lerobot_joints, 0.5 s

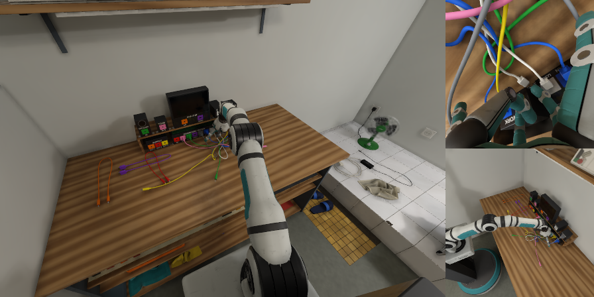R joints 16 62 49 5 47 -14, 851 -201 35, 37 -3 -93, 93 -7 37, 43, tips 0 28 100, 111 -36 130, 18 25 147, -18 25 147, -111 -36 130. Torso joints 583. Base. Camera 20 152 735, 67 -30 -68, -41 -91 0
{"j1.pos": 15.6, "j2.pos": 62.4, "j3.pos": 48.8, "j4.pos": 5.5, "j5.pos": 47.4, "j6.pos": -14.0, "grip.pos": 27, "thumb_x.pos": 0.0, "thumb_y.pos": 27.7, "thumb_z.pos": 99.7, "index_x.pos": 111.3, "index_y.pos": -36.3, "index_z.pos": 129.5, "middle_x.pos": 17.8, "middle_y.pos": 24.6, "middle_z.pos": 146.7, "ring_x.pos": -17.7, "ring_y.pos": 24.5, "ring_z.pos": 146.7, "little_x.pos": -111.2, "little_y.pos": -35.8, "little_z.pos": 129.7, "t1.pos": 583.4, "forward.pos": 0.0, "left.pos": 0.0, "turn_left.pos": 0.0}

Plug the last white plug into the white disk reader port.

{"j1.pos": 15.6, "j2.pos": 64.1, "j3.pos": 48.9, "j4.pos": 6.0, "j5.pos": 45.5, "j6.pos": -14.5, "grip.pos": 28, "thumb_x.pos": 0.0, "thumb_y.pos": 27.7, "thumb_z.pos": 99.0, "index_x.pos": 111.6, "index_y.pos": -36.3, "index_z.pos": 129.2, "middle_x.pos": 18.4, "middle_y.pos": 24.4, "middle_z.pos": 146.7, "ring_x.pos": -18.3, "ring_y.pos": 25.2, "ring_z.pos": 146.7, "little_x.pos": -111.4, "little_y.pos": -36.1, "little_z.pos": 129.4, "t1.pos": 583.3, "forward.pos": 0.0, "left.pos": 0.1, "turn_left.pos": 0.0}
